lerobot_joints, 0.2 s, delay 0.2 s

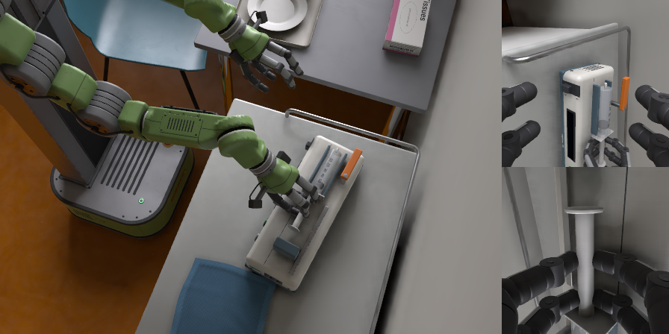R joints -2 22 13 72 13 -77 -147, 740 -212 993, 66 -11 -74, -73 11 -67, 7, tips 18 -11 146, 18 12 146, -18 12 146, -18 -12 146. L joints -23 -28 77 66 147 80 -10, 601 25 1090, 73 -12 -67, 66 -11 74, 80, tips 18 48 146, 18 -48 146, -18 -48 146, -18 48 146. Torso joints 815. Camera 786 -641 2199, -15 37 -92, 94 34 -2
{"right_j1.pos": -1.8, "right_j2.pos": 21.9, "right_j3.pos": 13.0, "right_j4.pos": 71.8, "right_j5.pos": 12.9, "right_j6.pos": -76.6, "right_j7.pos": -147.1, "right_grip.pos": 6, "right_thumb_x.pos": 18.4, "right_thumb_y.pos": -11.3, "right_thumb_z.pos": 146.0, "right_index_x.pos": 18.4, "right_index_y.pos": 12.0, "right_index_z.pos": 146.3, "right_middle_x.pos": -18.4, "right_middle_y.pos": 11.8, "right_middle_z.pos": 145.9, "right_ring_x.pos": -18.4, "right_ring_y.pos": -11.5, "right_ring_z.pos": 145.6, "left_j1.pos": -22.9, "left_j2.pos": -28.1, "left_j3.pos": 76.5, "left_j4.pos": 66.0, "left_j5.pos": 146.6, "left_j6.pos": 80.1, "left_j7.pos": -9.8, "left_grip.pos": 63, "left_thumb_x.pos": 18.4, "left_thumb_y.pos": 48.1, "left_thumb_z.pos": 146.0, "left_index_x.pos": 18.4, "left_index_y.pos": -47.6, "left_index_z.pos": 146.4, "left_middle_x.pos": -18.4, "left_middle_y.pos": -47.7, "left_middle_z.pos": 146.3, "left_ring_x.pos": -18.4, "left_ring_y.pos": 47.6, "left_ring_z.pos": 146.3, "t1.pos": 814.5}

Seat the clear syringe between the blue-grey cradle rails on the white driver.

{"right_j1.pos": -1.8, "right_j2.pos": 21.3, "right_j3.pos": 13.8, "right_j4.pos": 72.8, "right_j5.pos": 13.6, "right_j6.pos": -78.1, "right_j7.pos": -146.7, "right_grip.pos": 7, "right_thumb_x.pos": 18.4, "right_thumb_y.pos": -12.3, "right_thumb_z.pos": 146.0, "right_index_x.pos": 18.4, "right_index_y.pos": 13.0, "right_index_z.pos": 146.3, "right_middle_x.pos": -18.4, "right_middle_y.pos": 12.8, "right_middle_z.pos": 145.9, "right_ring_x.pos": -18.4, "right_ring_y.pos": -12.5, "right_ring_z.pos": 145.6, "left_j1.pos": -22.9, "left_j2.pos": -28.1, "left_j3.pos": 76.5, "left_j4.pos": 66.0, "left_j5.pos": 146.6, "left_j6.pos": 80.1, "left_j7.pos": -9.8, "left_grip.pos": 64, "left_thumb_x.pos": 18.4, "left_thumb_y.pos": 48.3, "left_thumb_z.pos": 146.0, "left_index_x.pos": 18.4, "left_index_y.pos": -48.6, "left_index_z.pos": 146.2, "left_middle_x.pos": -18.4, "left_middle_y.pos": -48.0, "left_middle_z.pos": 146.3, "left_ring_x.pos": -18.4, "left_ring_y.pos": 47.7, "left_ring_z.pos": 146.1, "t1.pos": 814.6}
